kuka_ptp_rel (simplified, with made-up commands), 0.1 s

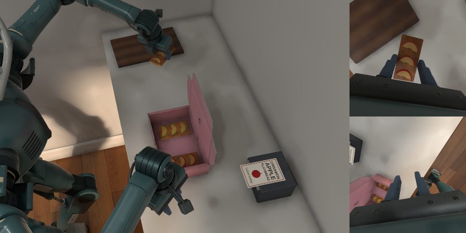R joints 106 59 -89 108 -84 96 -81, 455 -271 1052, 17 0 -99, -75 -65 -13, 34. L joints 110 51 -115 94 -99 80 -89, 540 343 967, 23 26 -94, 76 -65 1, 50. Torso joints 366. Base. Camera 388 -658 1932, 12 59 -80, 98 -21 -1

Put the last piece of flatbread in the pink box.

R: PTP_REL {A1 -0.07, A2 0.06, A3 -0.03, A4 0.09, A5 -0.06, A6 -0.09, A7 0.02}
L: PTP_REL {A1 0.14, A2 -0.68, A3 0.25, A4 3.86, A5 -0.58, A6 -1.46, A7 -2.09}
L: GRIP(48.7)
